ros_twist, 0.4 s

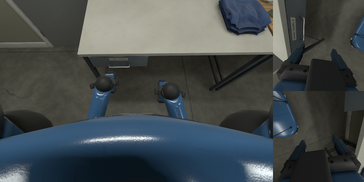R 342 -140 851, 34 0 -94, 94 0 34, 93. L 412 142 841, 47 0 -88, -88 0 -47, 92. Base. Head 0 69. Camera 86 0 1525, 36 0 -93, 0 -100 0

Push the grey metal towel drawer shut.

finished: true
